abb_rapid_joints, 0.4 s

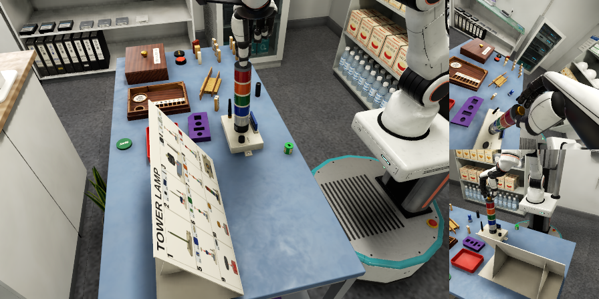R joints -5 25 61 -90 135 54, 632 -100 300, -1 -6 -100, -29 -95 6, 29, tips 21 41 177, 34 91 178, 9 91 178, -14 57 94, -30 56 84. Torso joints 355. Base. Camera 862 634 710, -16 -68 -71, -97 24 -2
MoveAbsJ [-4.7,25.4,61.0,-89.8,135.4,54.1], vmax, fine, tool0;
g_MoveTo 28.7;
Set_thumb [21.2,41.3,176.6];
Set_index [33.7,91.2,178.2];
Set_middle [8.8,91.3,177.6];
Set_ring [-13.8,57.2,93.6];
Set_little [-30.2,55.6,84.5];
Set_torso [355.3];
Set_base [0.0,0.0,0.0];

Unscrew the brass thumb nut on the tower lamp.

MoveAbsJ [-4.8,25.3,61.1,-89.8,135.5,54.1], vmax, fine, tool0;
g_MoveTo 14.1;
Set_thumb [21.4,46.6,176.6];
Set_index [33.7,83.0,178.2];
Set_middle [8.8,83.4,177.7];
Set_ring [-13.8,57.2,93.5];
Set_little [-29.8,55.3,85.1];
Set_base [-0.1,0.1,0.0];
